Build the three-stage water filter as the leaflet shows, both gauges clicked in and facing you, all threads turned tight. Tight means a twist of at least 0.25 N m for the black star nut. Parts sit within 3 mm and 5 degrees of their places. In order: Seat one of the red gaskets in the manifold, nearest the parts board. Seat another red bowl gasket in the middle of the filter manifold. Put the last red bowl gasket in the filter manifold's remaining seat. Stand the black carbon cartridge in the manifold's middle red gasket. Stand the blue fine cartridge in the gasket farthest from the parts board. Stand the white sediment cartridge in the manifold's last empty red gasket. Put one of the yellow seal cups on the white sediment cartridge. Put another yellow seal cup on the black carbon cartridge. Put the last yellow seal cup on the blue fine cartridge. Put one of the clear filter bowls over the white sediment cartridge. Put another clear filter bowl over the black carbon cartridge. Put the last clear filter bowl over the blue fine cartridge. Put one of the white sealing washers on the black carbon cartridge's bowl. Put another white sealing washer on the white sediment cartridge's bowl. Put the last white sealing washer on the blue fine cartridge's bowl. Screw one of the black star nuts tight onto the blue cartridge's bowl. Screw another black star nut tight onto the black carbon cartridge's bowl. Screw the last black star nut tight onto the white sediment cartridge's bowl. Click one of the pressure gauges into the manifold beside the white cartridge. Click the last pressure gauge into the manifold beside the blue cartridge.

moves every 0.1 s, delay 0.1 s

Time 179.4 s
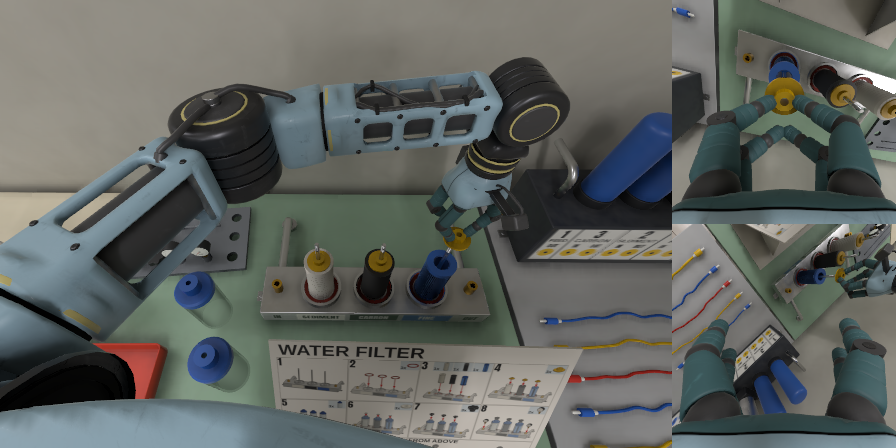C556 R625561290457588521428452550112t519434631i519566631m481566631r481434631e625532208 L550604324500600500403500474015t519516631i519485631m481494627r481506628e474554313 E513556

L498518499
L499514499
L499509499
Lt500490496i500516493m500506497r500494497
hold
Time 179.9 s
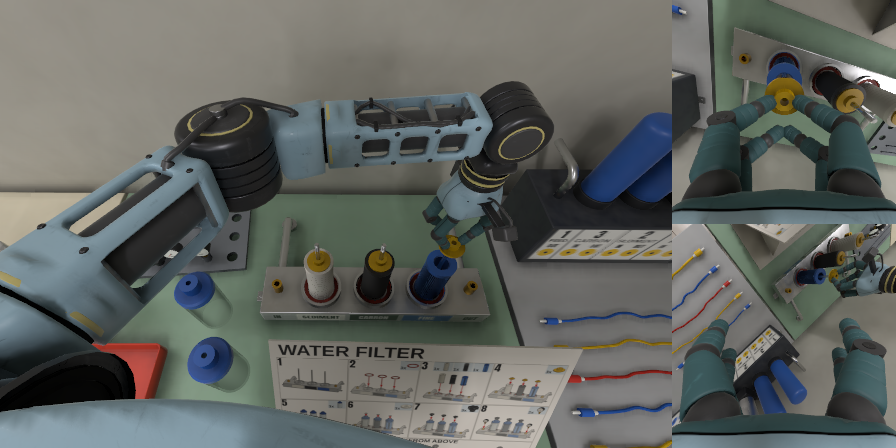C556 R625561290457588521428452550112t519434631i519566631m481566631r481434631e625532208 L550610324500600500403500474015t519516631i519485631m481494628r481506628e474557312 E513556

hold
L498499499i500517493r500493497
Lt500489496i500519492m500508496r500492496
L498503499t500488496
L499509499
L499518499
L499526499t500489496i500518492
L498529499t500490496i500517492m500506497r500493497
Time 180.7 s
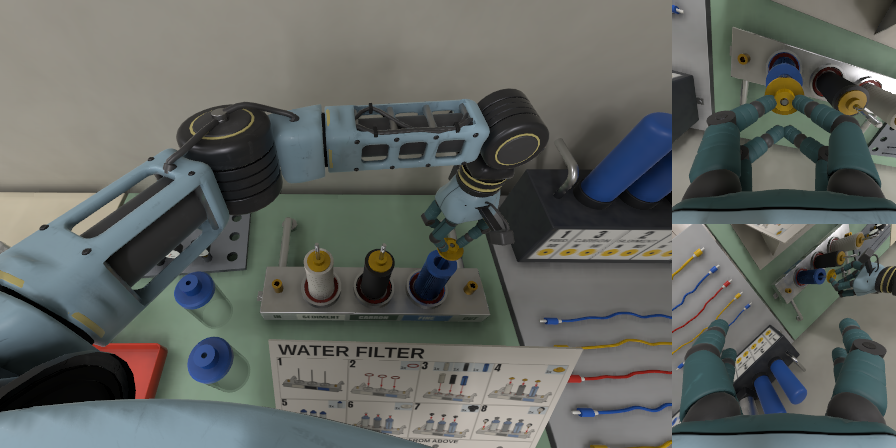C556 R625561290457588521428452550112t519434631i519566631m481566631r481434631e625532208 L550613324500600500403500474015t519516631i519485631m481494627r481506628e474558312 E513556

L498525499i500516493r500494497
L498520499t500491497m500505498r500495498
L499515499r500494497
L499511499t500489496i500517493m500506497
hold
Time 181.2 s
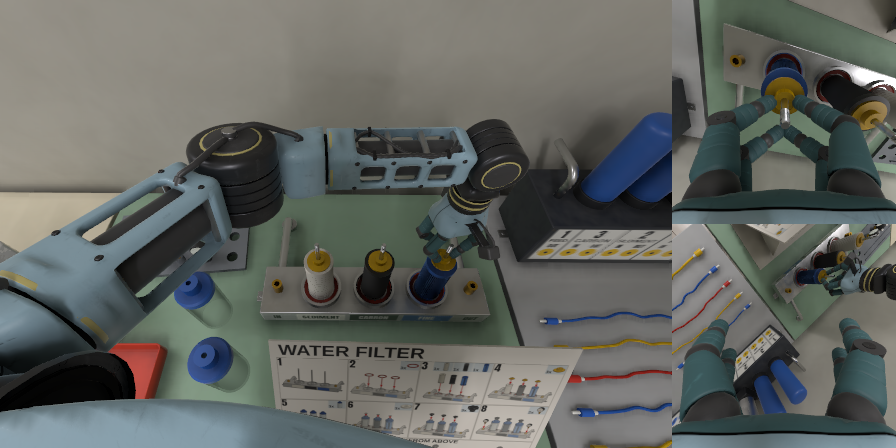C556 R625561290457588521428452550112t519434631i519566631m481566631r481434631e625532208 L549623324500600500403500474015t519516631i519485631m481494628r481506628e474563311 E513556

L498502499t500490496i500516493
hold
hold
hold
Lt500492498i500513495m500505498r500495498
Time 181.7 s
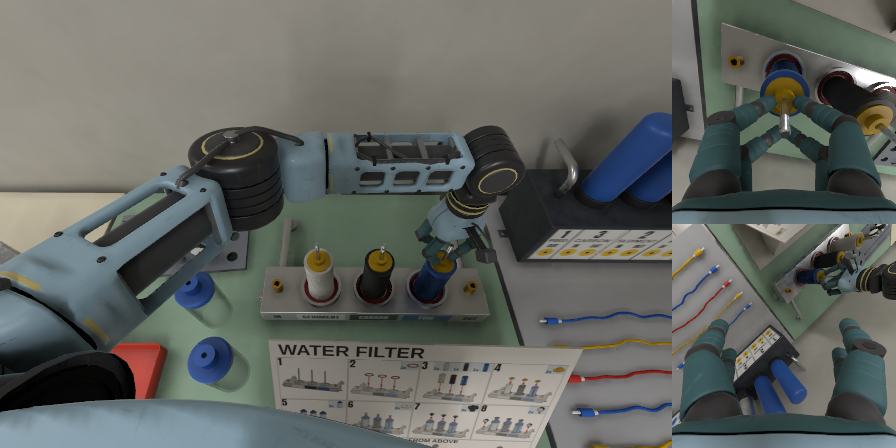C556 R625561290457588521428452550112t519434631i519566631m481566631r481434631e625532208 L549625324500600500403500474015t519516631i519485631m481494628r481506628e474564311 E513556

Lt500497499i500505498m500502499r500498499
Lt500501500i500499500m500499500r500501500
Lt500503500i500497500m500497500r500503500
Lt500505500i500495500m500495500r500505500
Lt500507500i500493500m500489502r500511502
Lt500507500i500492500m500488502r500512502
Lt500503500i500496500m500490502r500511502
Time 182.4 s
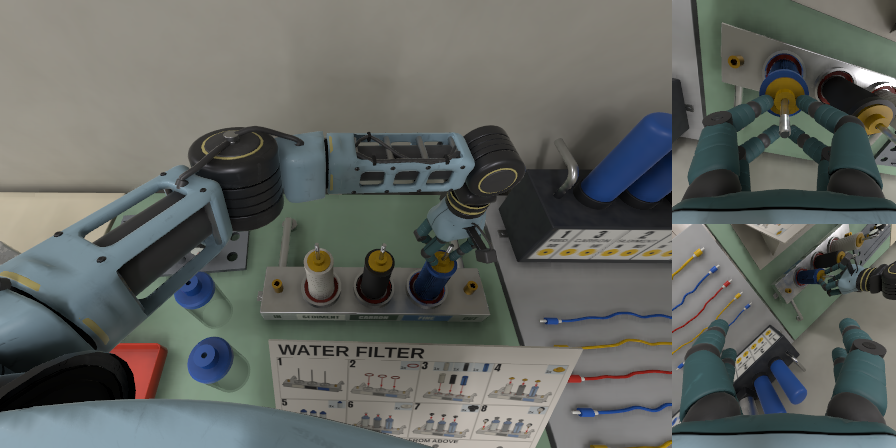C556 R625561290457588521428452550112t519434631i519566631m481566631r481434631e625532208 L549625324500600500403500474025t519521631i519480631m481488628r481511628e474564311 E513556

Lt500499500i500499500m500493502r500507502
hold
Lr500502501
hold
Lm500499500r500501500
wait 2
L499493499
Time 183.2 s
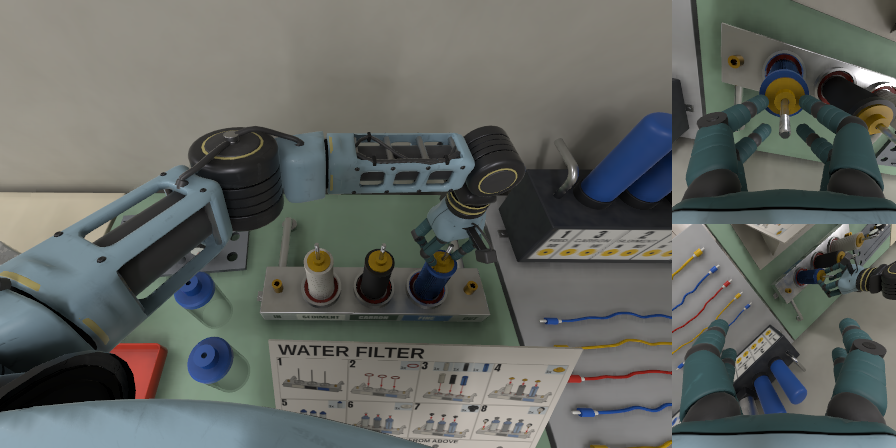C556 R625561290457588521428452550112t519434631i519566631m481566631r481434631e625532208 L549625324500600500403500474030t519523631i519476631m481477631r481523631e474564311 E513556

L499486499e501492501
L499475499e500487502
L498466499t500507500i500494500m500493500r500507500e500481504
L498457499t500519500i500482500m500481500r500518500
L498452499t500525500i500475500m500475500r500525500
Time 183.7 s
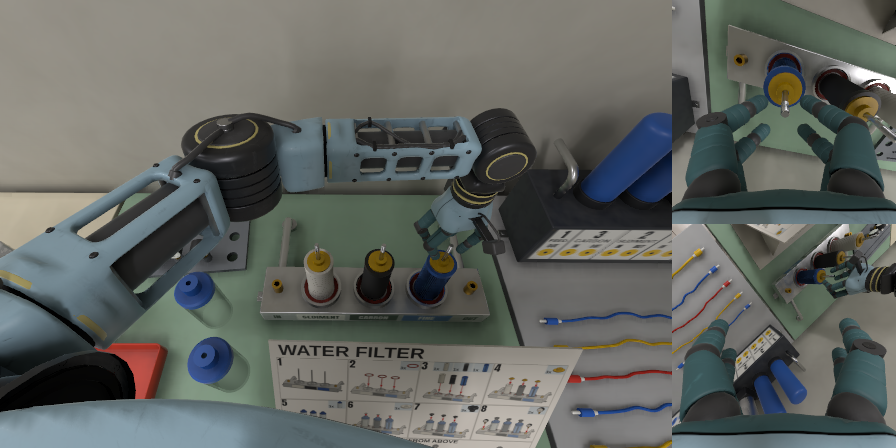C556 R625561290457588521428452550112t519434631i519566631m481566631r481434631e625532208 L550618324500600500403500474032t519524631i519476631m481476631r481524631e473561312 E513556

L499456499
L499465499i500488500
L499479499
L498489499
hold
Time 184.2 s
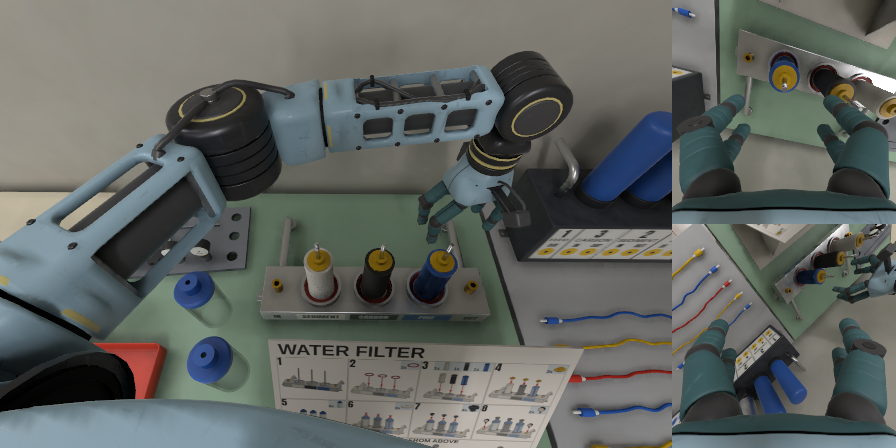C556 R625560290457588521428452550112t519434631i519566631m481566631r481434631e625532208 L550602324500600500403500474081t519549631i519452631m481452631r481548631e474553313 E513556

hold
hold
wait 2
B496498504
B486493515
B472485529
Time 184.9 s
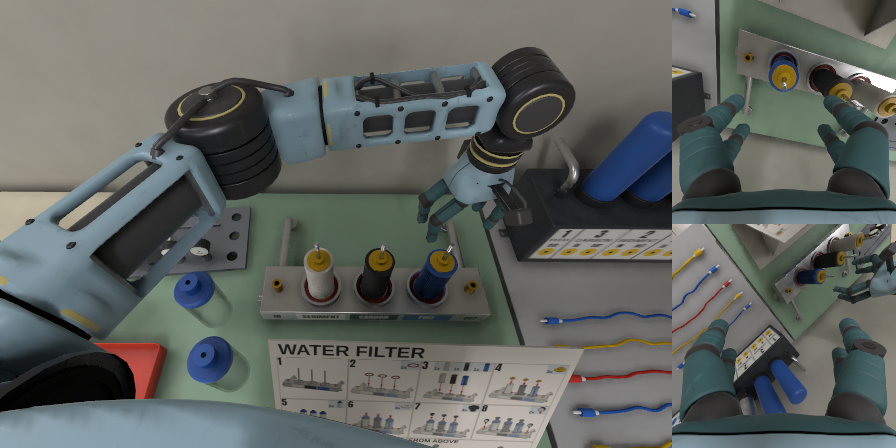C556 R625560290457588521428452550112t519434631i519566631m481566631r481434631e625532208 L549601324500600500403500474081t519549631i519451631m481451631r481549631e474552312 E513556

B459479541
B453475548
B453475548
L499500500 B459478542
B471485530
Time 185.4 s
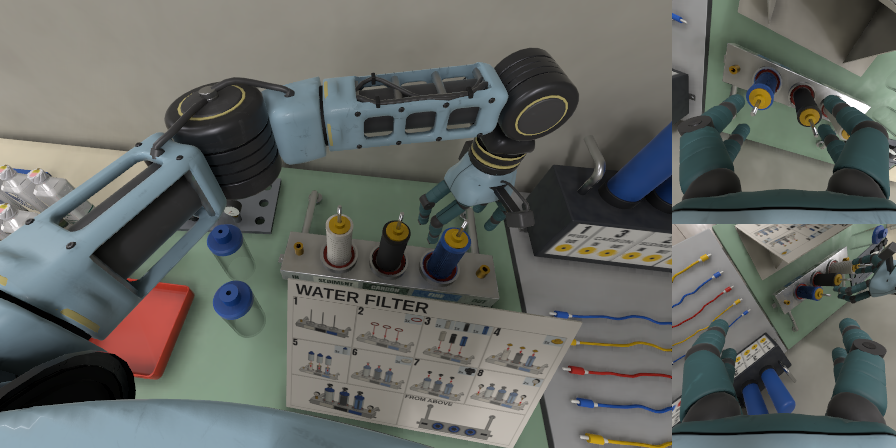C556 R626560290457588522428452550112t519434631i519566631m481566631r481434631e625531209 L550600324500600500403500474081t519549631i519451631m481451631r481549631e474552314 E513556

B486493515
hold
hold
hold
hold
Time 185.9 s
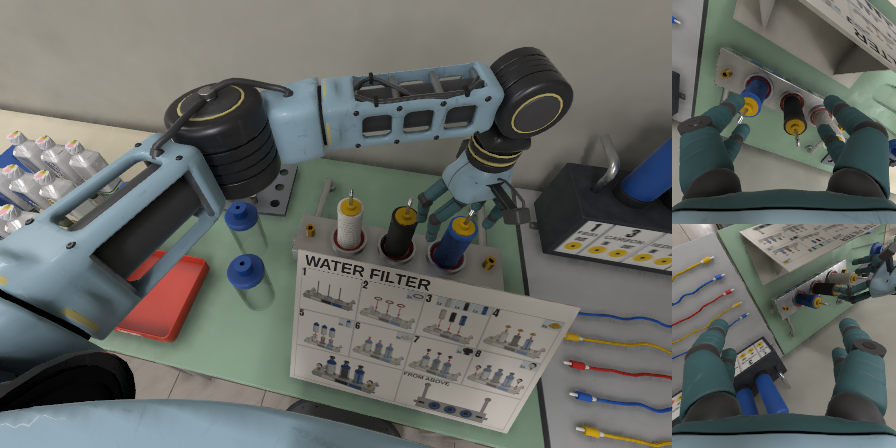C556 R625560291457588521428452550112t519434631i519566631m481566631r481434631e625532208 L549601325500600499403500474081t519549631i519451631m481451631r481549631e473552312 E513556

hold
hold
hold
hold
hold
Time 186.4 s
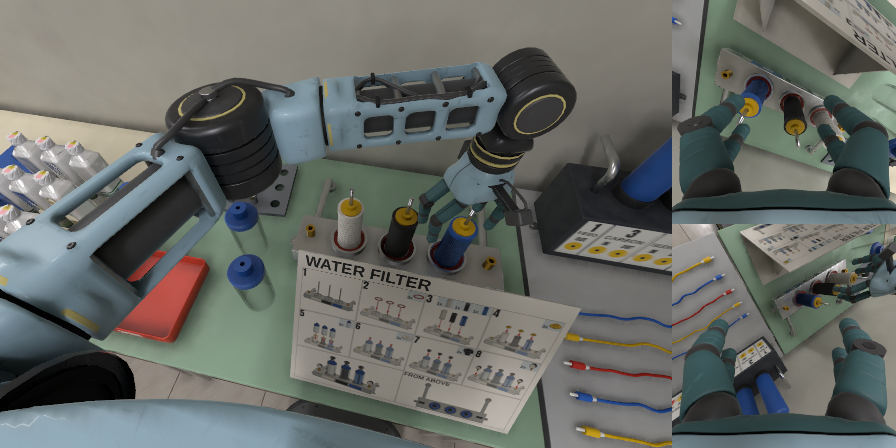C556 R625560290457588521428452550112t519434631i519566631m481566631r481434631e625532209 L549601324500600500403500474081t519549631i519451631m481451631r481549631e473552313 E513556

hold
hold
hold
E512494
E533485
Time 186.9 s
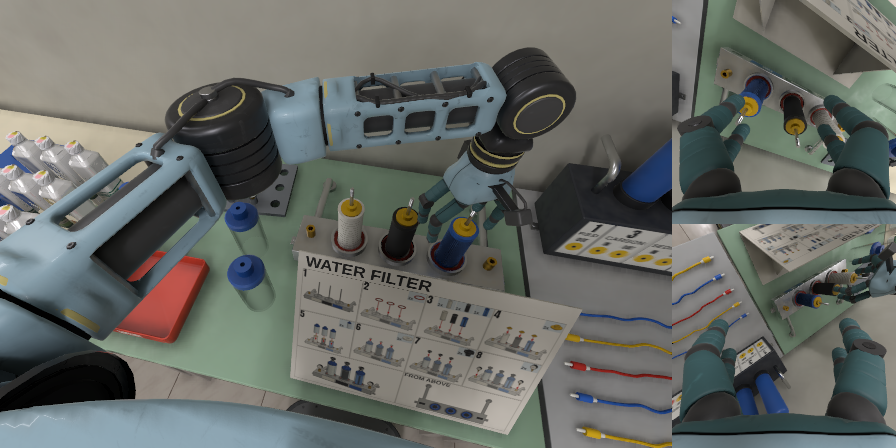C556 R625560290457588521428452550112t519434631i519566631m481566631r481434631e625532208 L549601324500600500403500474081t519549631i519451631m481451631r481549631e474552313 E513556

E550477
E549477
hold
hold
hold
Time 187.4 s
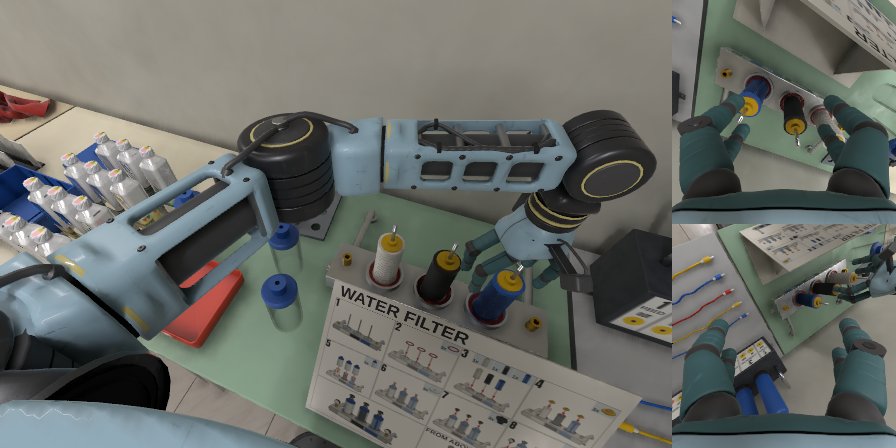C551 R634562264462588529439452563112t519434631i519566631m481566631r481434631e618533184 L566603312500600500400500493081t519549631i519451631m481451631r481549631e489554315 E524550

hold
hold
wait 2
L490499503500502500500
L481499508500504500500
L466500517500508500500
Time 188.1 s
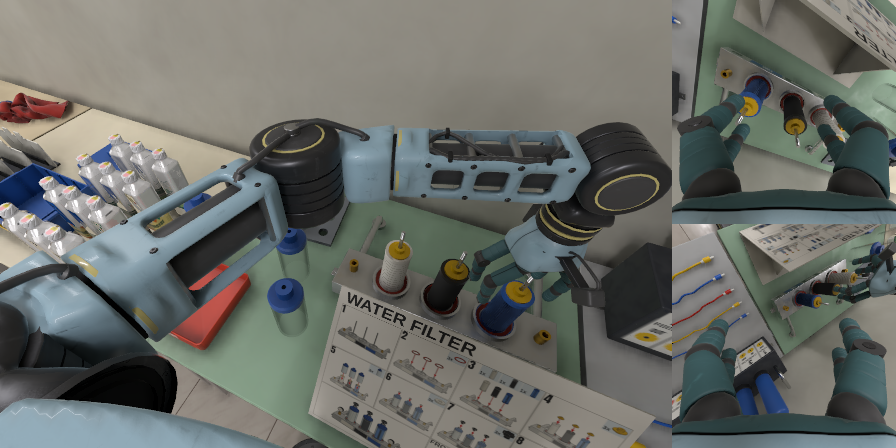C550 R634562262462588530440452564112t519434631i519566631m481566631r481434631e617533182 L567603311500600500400500495081t519549631i519451631m481451631r481549631e491554316 E525550

L454500523500511500500
L443500529500514500500
L436499531500515500500
L432499533500516501500e436500521
L431499533500517501500
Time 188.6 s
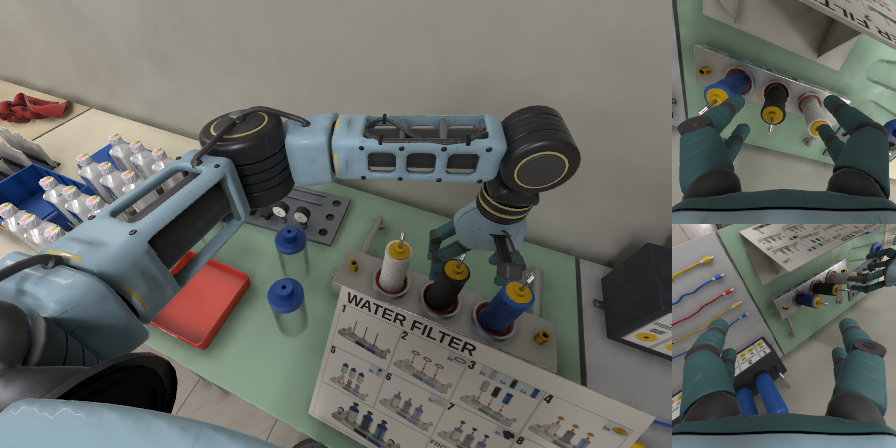C550 R634562262462588530440452564112t519434631i519566631m481566631r481434631e617533182 L550603320501600500401501510081t519549631i519451631m481451631r481549631e473556325 E525550

L431499534500517501500
L432499534500517501500
L431500534500517501500
L431500534500517501500
L431500534500517501500e441495491
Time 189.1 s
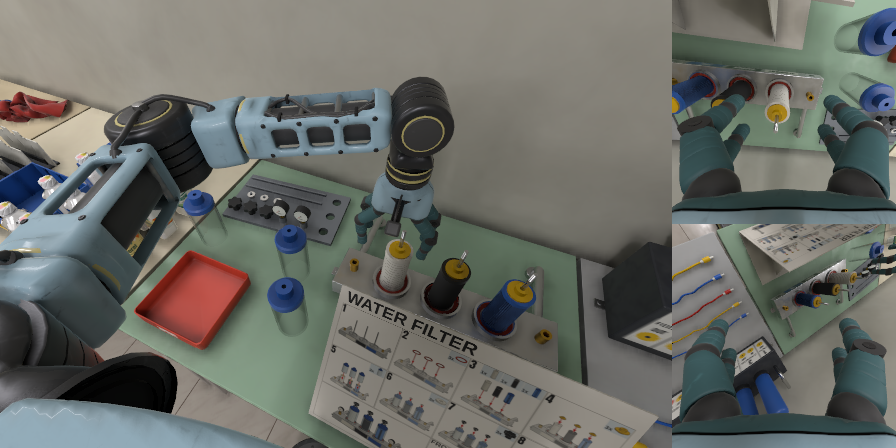C550 R635561262462588530440452564112t519434631i519566631m481566631r481434631e617534182 L523602333501600500406501534081t519549631i519451631m481451631r481549631e446556329 E525550

L431500534500517501500
L431500534500517501500
L431499534500517501500
L432499534500516501500
L432499534500516501500
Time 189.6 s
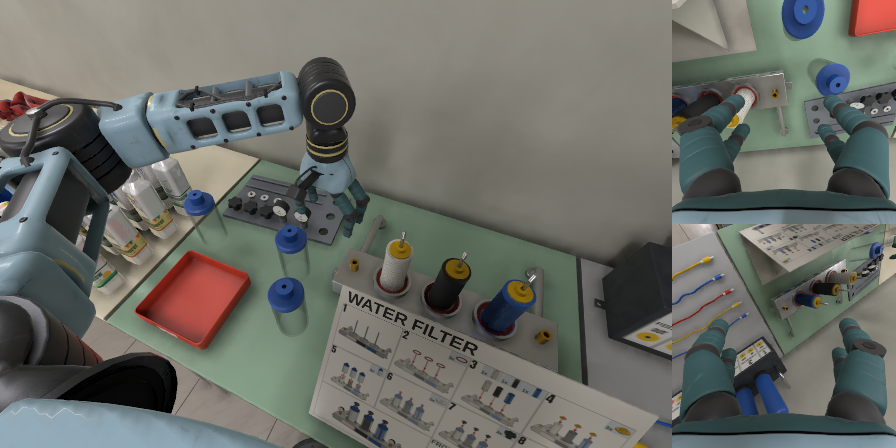C550 R635561262462588530440452564112t519434631i519566631m481566631r481434631e618534182 L495602347501600500417500555081t519549631i519451631m481451631r481549631e422554323 E525550

L432500534500516501500
L432500534500517501500e467494478
L432500534500517500500
L432499533501517500500
L432499533501516500500
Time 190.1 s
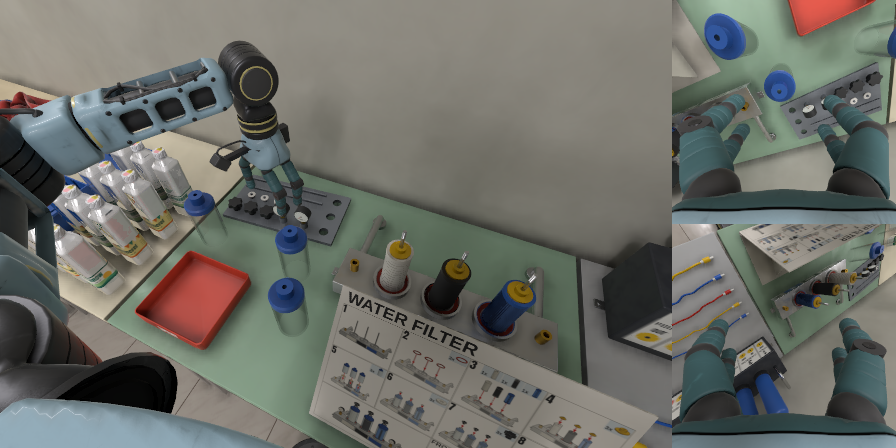C550 R635562262462588530440452564112t519434631i519566631m481566631r481434631e618534182 L468603360500600500432501573081t519549631i519451631m481451631r481549631e407553314 E525550

L432499533501516501500
L432500534501517501500
L432501534501517501500
L433504533501517501500
L435510532501516501500
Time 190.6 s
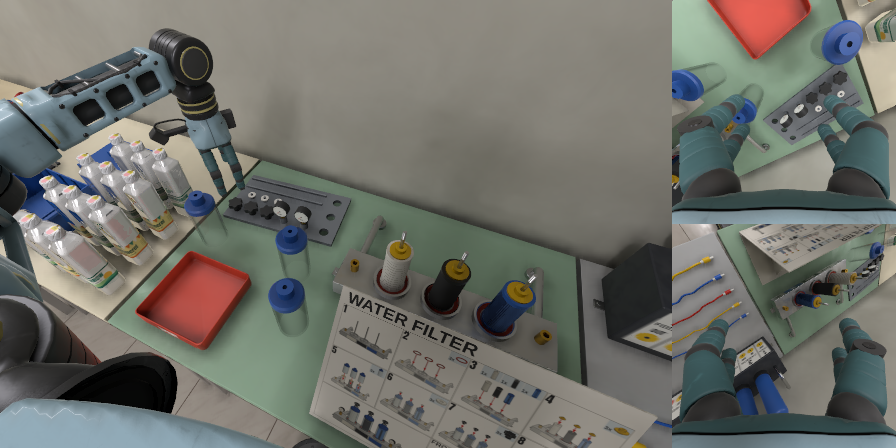C550 R635562262462588530440452564112t519434631i519566631m481566631r481434631e618534182 L441603374501600500451501587081t519549631i519451631m481451631r481549631e401553308 E525550

L440523530501515501500
L448537526501513501500
L461550519501509501500
L474555513501506501500e512513510
L486548507e510509508
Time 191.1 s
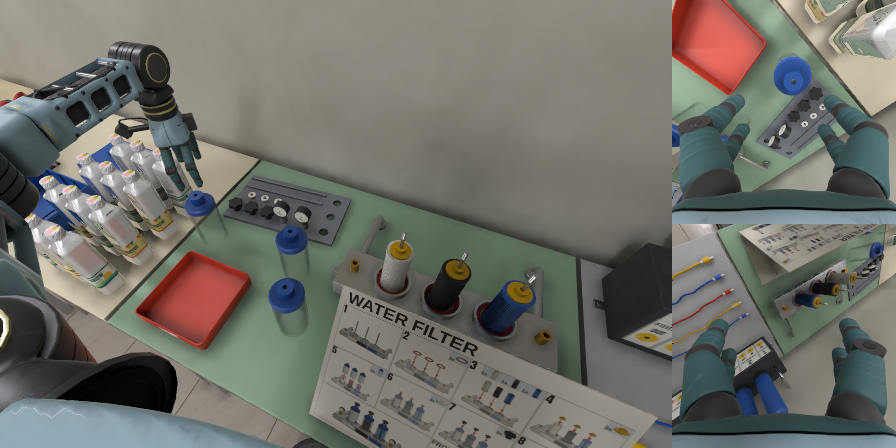C550 R635562262462588530440452564112t519434631i519566631m481566631r481434631e618534182 L418613385501600499469501595081t519549631i519451631m481451631r481549631e404555310 E525550

L494537503e508508506
L498522500
L500511499
hold
hold
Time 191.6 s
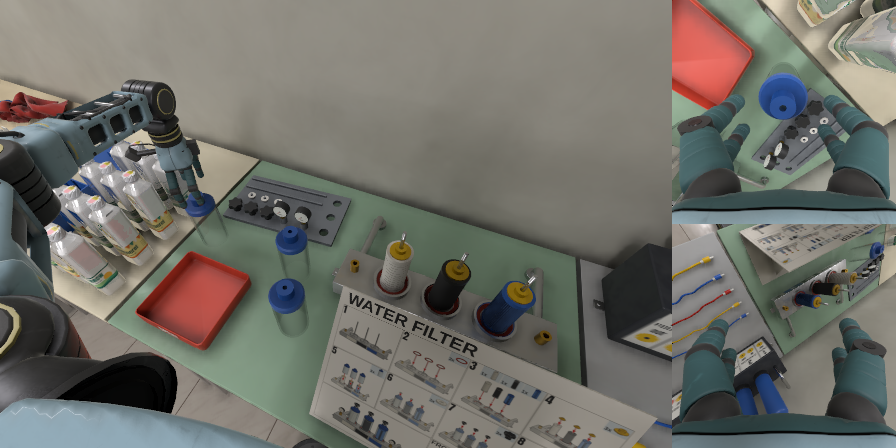C550 R635562262462588530440452564112t519434631i519566631m481566631r481434631e618534181 L414628387500600500472500596081t519549631i519451631m481451631r481549631e406559312 E525550

hold
hold
hold
hold
hold
L500499499
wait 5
L500506498
L500514497
L500524497
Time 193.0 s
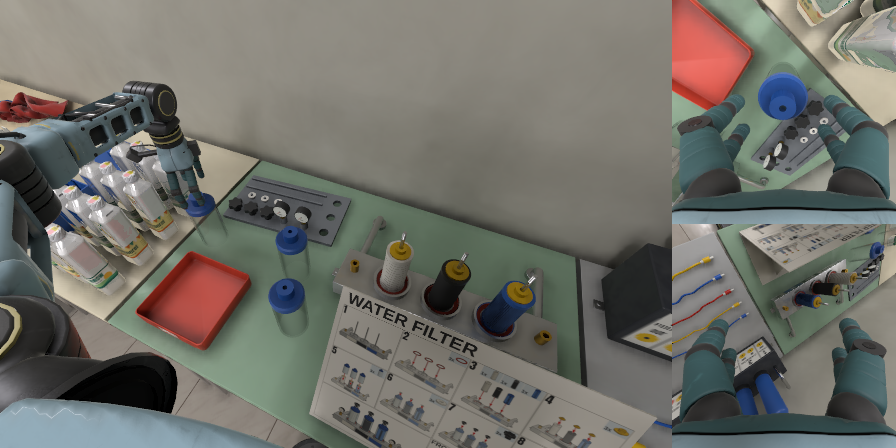C550 R635562262462588530440452564112t519434631i519566631m481566631r481434631e618534181 L414628387500600500471500596081t519549631i519451631m481451631r481549631e406559312 E525550

L500530498
L500531498
L500529499
L499523499
L500517499
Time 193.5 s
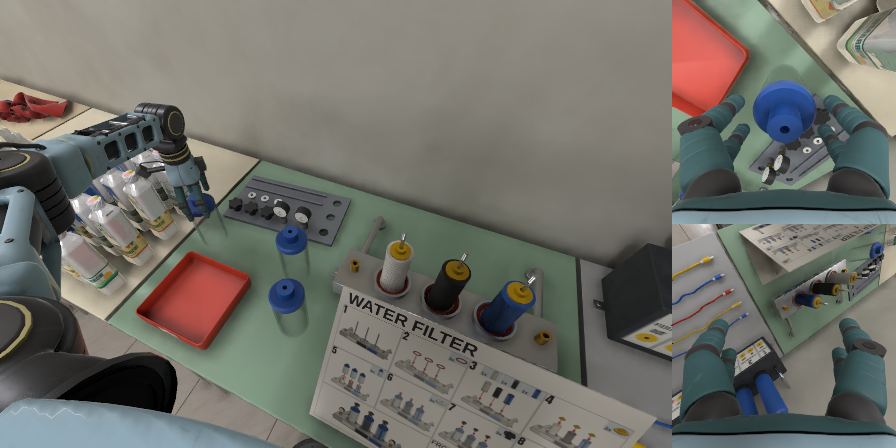C550 R635562262462588530440452564112t519434631i519566631m481566631r481434631e618534181 L414639387500600500471500596081t519549631i519451631m481451631r481549631e409563313 E525550

L499510499
hold
L500501499
Lt500493500i500506500m500506500r500494500
Lt500487500i500512500m500512500r500488500
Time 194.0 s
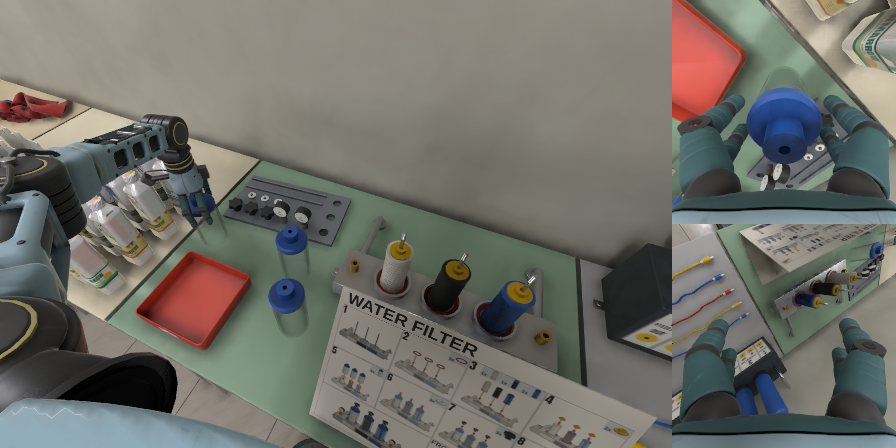C550 R635562262462588530440452564112t519434631i519566631m481566631r481434631e618534181 L414644387500600500471500596081t519549631i519451631m481451631r481549631e410565314 E525550

Lt500487500m500512500r500488500
Lt500488500i500511500m500512500r500488500
Lt500499500i500507500m500507500r500493500
Lt500493499i500512499m500512499r500489499
Lt500484497i500525495m500524495r500477495
Lt500477495i500534491m500533491r500467491
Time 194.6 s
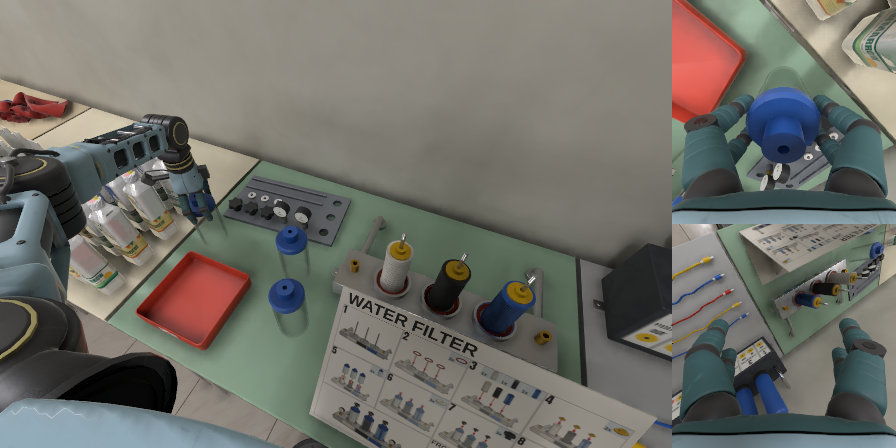C550 R635562262462588530440452564112t519434631i519566631m481566631r481434631e618534181 L414644387500600500471500596057t519536631i519463631m481464631r481537631e410565314 E525550

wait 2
L500493498
L500485498
L500473499
L499461499
L499447499
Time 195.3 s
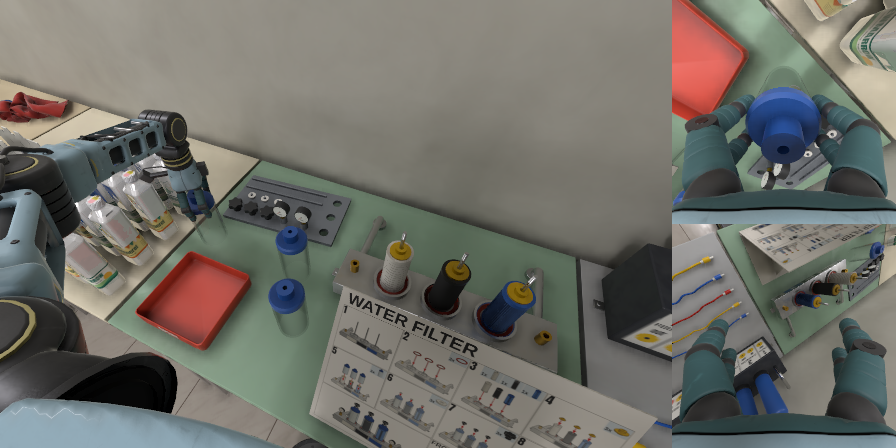C550 R635562262462588530440452564112t519434631i519566631m481566631r481434631e618534181 L414641387500600500471500596056t519535630i519463631m481464631r481536631e409563313 E525550

L500436498
L500429499
L500426498
L502425498
L506425496499499500500e501480503
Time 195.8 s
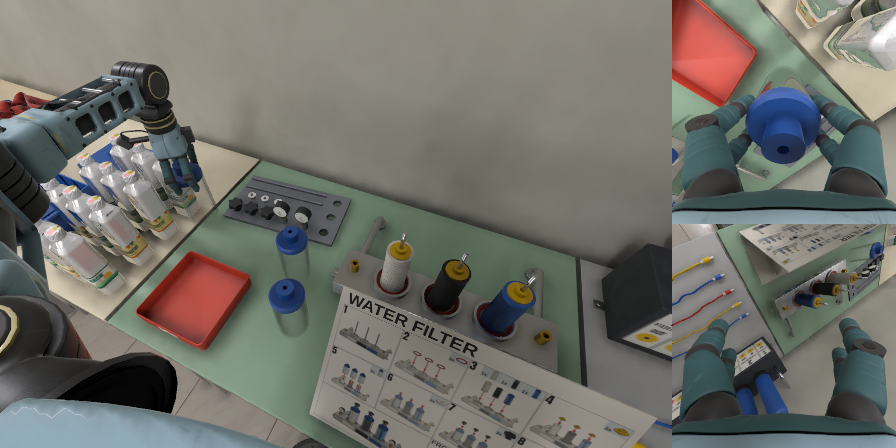C550 R635562262462588530440452564112t519434631i519566631m481566631r481434631e618534181 L414616387500600501471499596056t519535630i519463631m481464631r481536631e404556310 E525550

L513427494499496500500e504481504
Re500499501 L522430490499492500500e505481504
L535440485500488500500
L547450481500484500500
L558466477500481500500
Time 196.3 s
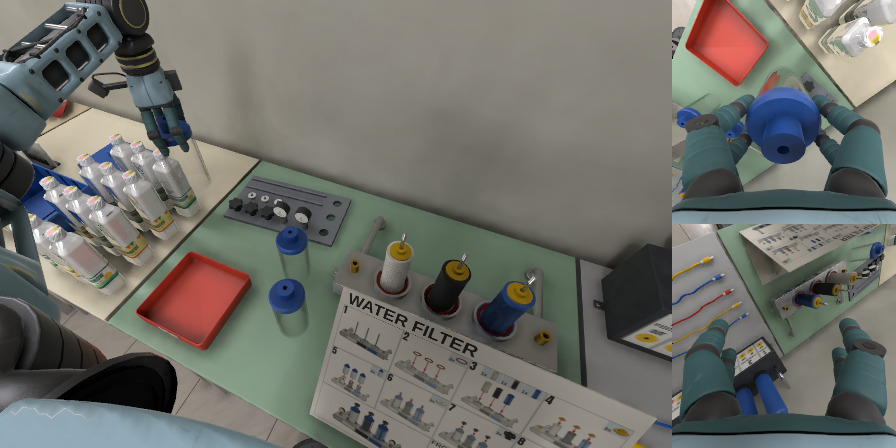C550 R635562262462588530440452564112t519434631i519566631m481566631r481434631e618533181 L420588384500600500465500594056t519535630i519463631m481464631r481536631e405549311 E525550

L565479475499479499500
L568490473499477499500
L569496472499477499500
L570498472499477499500e517500513
Re502504501 L570499472499477499500e522498514
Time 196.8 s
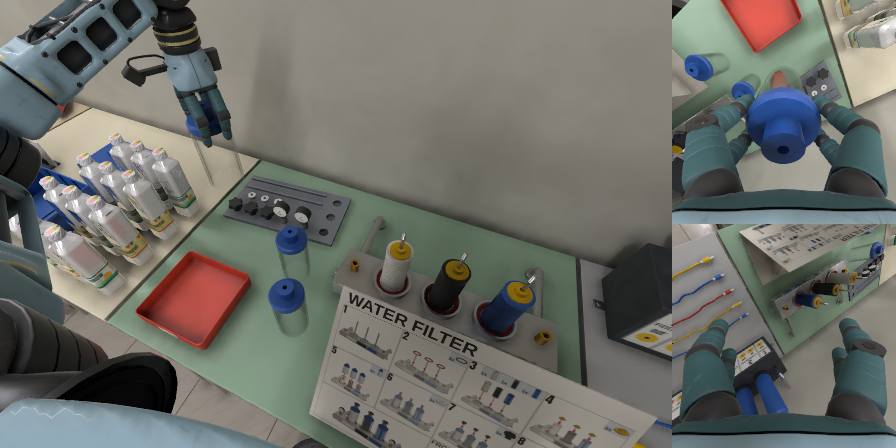C550 R635562262462588530440452564112t519434631i519566631m481566631r481434631e618533181 L445579376500600501439499579056t519535630i519463631m481464631r481536631e407548313 E525550

L571499472499476499500e526496517
L571500472500476499500
L571500472500476499500
L571499472500477499500
L571499471499477499500
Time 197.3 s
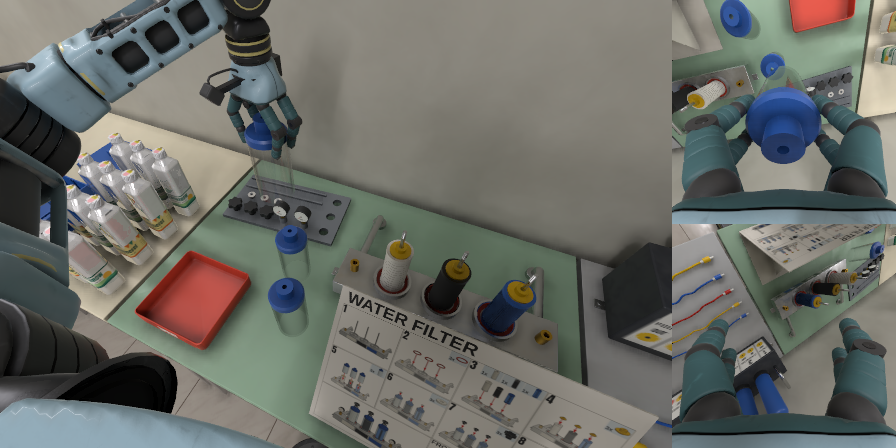C550 R635561262462588530440452564112t519434631i519566631m481566631r481434631e618534182 L474578366499600501417499555056t519535630i519463631m481464631r481536631e417546320 E525550

L570499471499477499500
L570500472499476499500e547491514
L570500472500476499500e549486511
L570499472500476499500e552485508
L569499472500477499500
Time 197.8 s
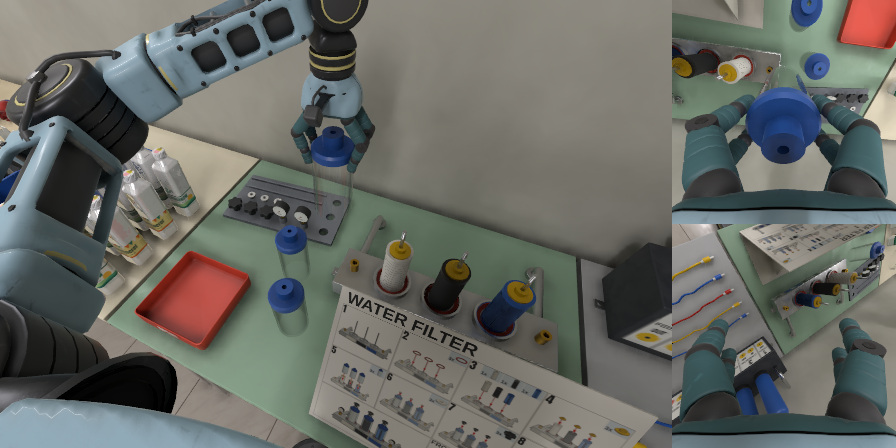C550 R635562262462588530440452564112t519434631i519566631m481566631r481434631e617534181 L502578355499600500403499525056t519535630i519463631m481464631r481536631e434544327 E525550

L565499474500478499500
L560499476500480499500
L548499480500483499500
L535500485500488499500
L520500491500493499500
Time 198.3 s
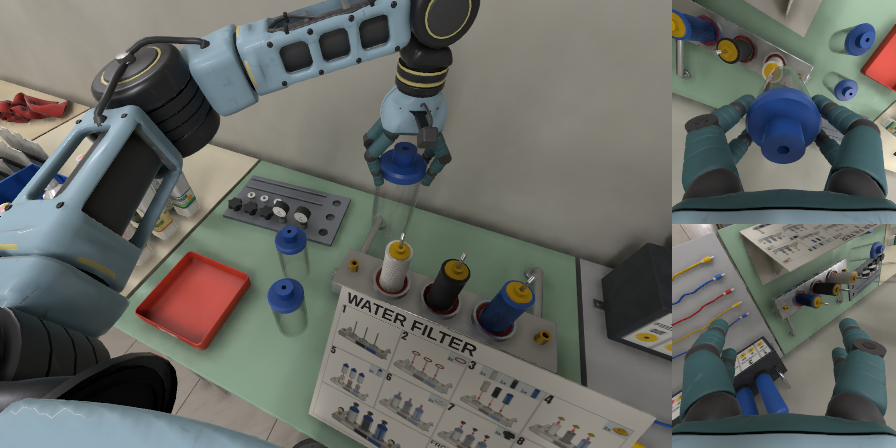C550 R635562262462588530440452564112t519434631i519566631m481566631r481434631e617534181 L528578346499600500400499496056t519535630i519463631m481464631r481536631e456541328 E525550

hold
hold
L499499499
hold
hold
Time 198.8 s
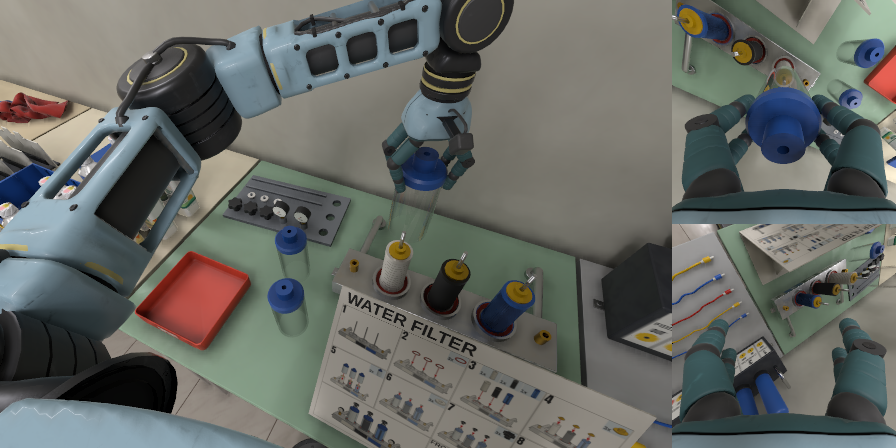C550 R635562262462588530440452564112t519434631i519566631m481566631r481434631e617534181 L534579344500600500401500489056t519535630i519463631m481464631r481536631e461541327 E525550

hold
hold
L497499499
hold
Lt499479496i501533491m501532491r501469491
Li501533491m501532491r501469491
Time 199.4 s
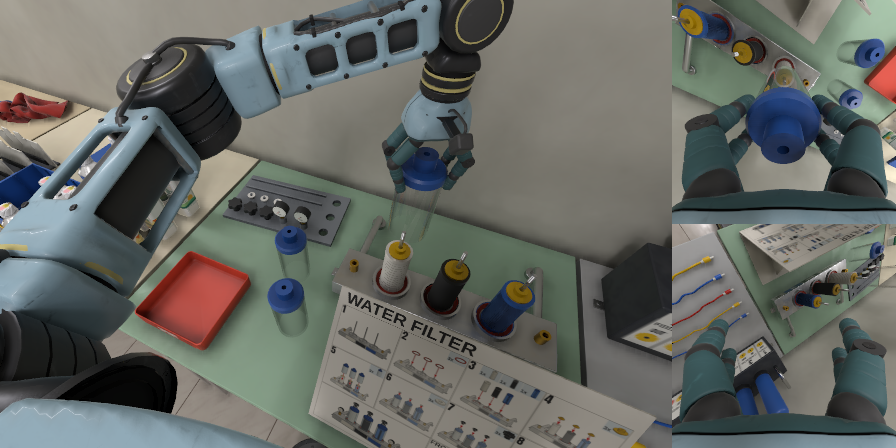C550 R635562262462588530440452564112t519434631i519566631m481566631r481434631e617534181 L534579344500600500401500490056t519535630i519463631m481464631r481536631e460541327 E525550

Li501533491m501532491r501469491
Li501533491m501532491r501469492
Li501533491m501532491r501469492
Li501533491m501532491r501469492
Li501533491m501532491r501469492
Li501533491m501532491r501469492
Li501533491m501532491r501469492
Li501533491m501532491r501469492
Li501533491m501532491r501469492
Li501533491m501532491r501469492
Li501533491m501532491r501469492
L498500500i501533491m501532491r501469492
L497505501i501533491m501532491r501469492
L497513502501499500500i501533491m501532491r501469492
L497525502i501533491m501532491r501469492
L498537501i501533491m501532491r501469492e497514502
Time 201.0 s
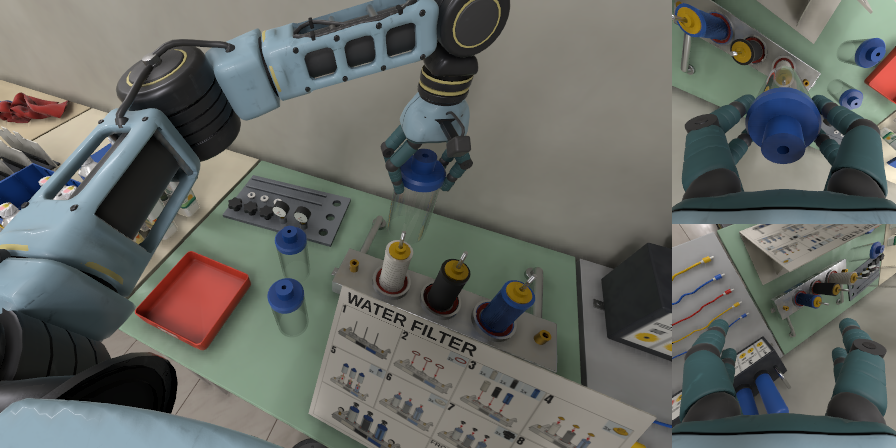C550 R635562262462588530440452564112t519434631i519566631m481566631r481434631e617534181 L533580344500600500401500489056t519535630i519463631m481464631r481536631e460542328 E525550

L498547500i501533491m501532491r501469492e496518502
L498552499i501533491m501532491r501469492
L498554499i501533491m501532491r501469492
L498554499i501533491m501532491r501469492
L498550499i501533491m501532491r501469492
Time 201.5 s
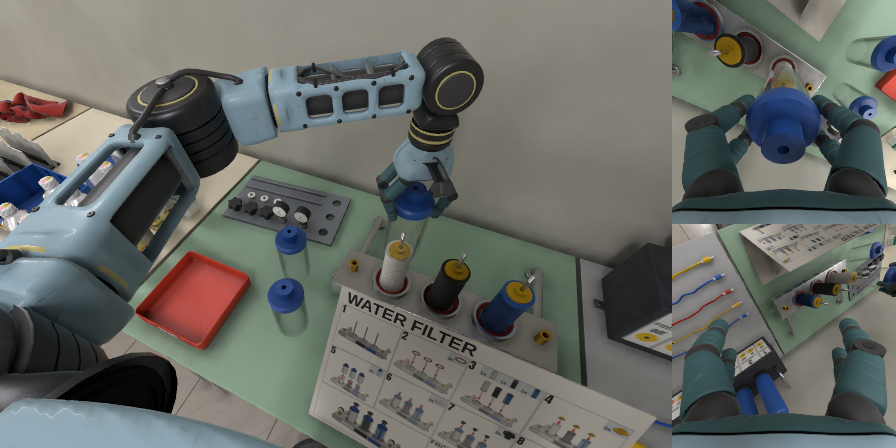C550 R635562262462588530440452564112t519434631i519566631m481566631r481434631e617534181 L533599345500600501401500489056t519535630i519463631m481464631r481536631e458550328 E525550

L499545499i501533491m501532491r501469492
L499535499i501533491m501532491r501469492
L499526499i501533491m501532491r501469492
L498520499i501533491m501532491r501469492
L498515499i501533491m501532491r501469492
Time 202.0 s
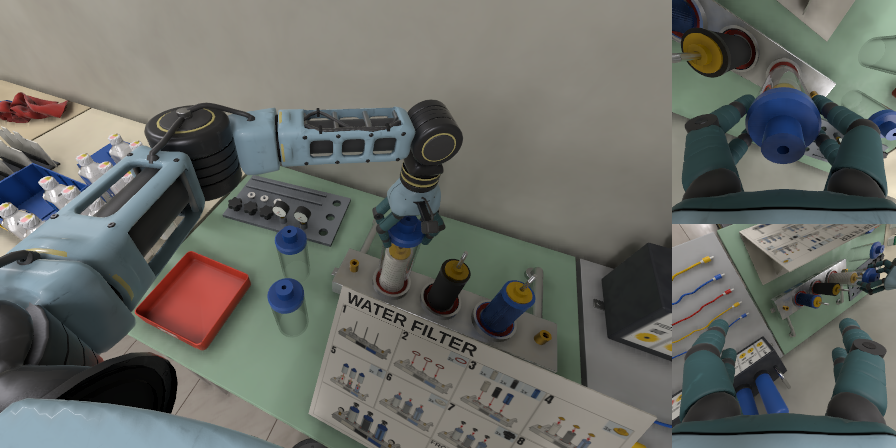C550 R635562262462588530440452564112t519434631i519566631m481566631r481434631e617534181 L533616345500600500401500489056t519535630i519463631m481464631r481536631e458558328 E525550

L498510499i501533491m501532491r501469492
Li502533491m501532491r502469492
Li502533491m502532491r502469492
Li502533491m502532491r502469492
Li502533491m502532491r502469492
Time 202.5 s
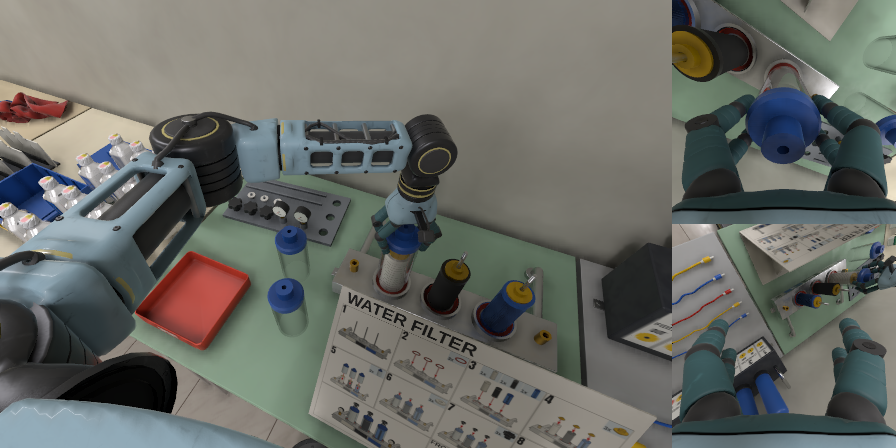C550 R635562262462588530440452564112t519434631i519566631m481566631r481434631e617534181 L533621345500600501401500489056t519535630i519463631m481464631r481536631e458560328 E525550

Li502533491m502532491r502469492
L498502500i502533491m502532491r502469492
L499509500i502533491m502532491r502469492e501501499
L499514499i502533491m502532491r502469492
L499516499i502533491m502532491r502469492
L498516499i502533491m502532491r502469492
L498514499i502533491m502532491r502469492
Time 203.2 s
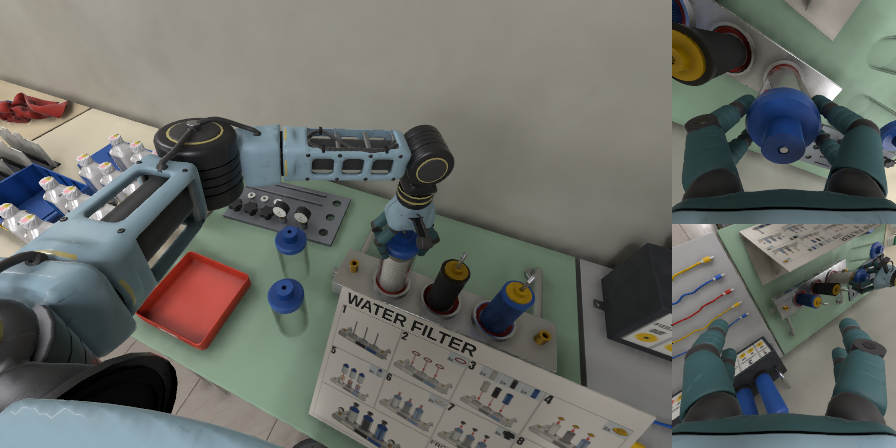C550 R635562262462588530440452564112t519434631i519566631m481566631r481434631e617534181 L533625345500600501401500489056t519535630i519463631m481464631r481536631e459561328 E525550

L498510499i502533491m502532491r502469492
Li502533491m502532491r502469492
Li502533491m502532491r502469492
Li502533491m502532491r502469492
Li502533491m502532491r502469492
Li502533491m502532491r502469492
L499500500t499484497i501526494m501525494r501476494
Lt500495499i500509499m500509499r500492499
Lt500501500i500499500m500499500r500501500
Lt500503500i500497500m500497500r500503500
